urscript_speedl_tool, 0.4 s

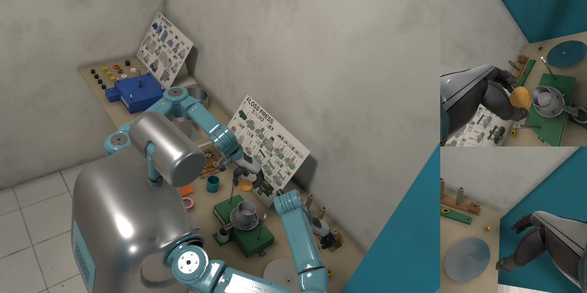R 367 986 658, 0 100 -2, 100 0 5, 80, tips 15 -1 124, 24 94 125, 7 94 125. L 196 1034 928, 0 100 0, -100 0 0, 50, tips 15 -10 124, 24 -76 125, 6 -75 125. Base. Camera 1264, 7 68 73, 100 -10 0

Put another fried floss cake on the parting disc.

speedl(in_tool([0.000, 0.000, 0.000, 0.00, 0.00, 0.00]), a=5) # right
rq_move(42) # right
set_thumb([0.000, 0.000, 0.000]) # right
set_index([0.000, 0.000, 0.000]) # right
set_middle([0.000, 0.000, 0.000]) # right
speedl(in_tool([0.066, -0.026, 0.115, 0.00, 0.00, -0.08]), a=5) # left
rq_move(160) # left
set_thumb([0.000, 0.000, 0.000]) # left
set_index([0.000, 0.000, 0.000]) # left
set_middle([0.000, 0.000, 0.000]) # left
set_base([0.000, 0.000, 0.000])
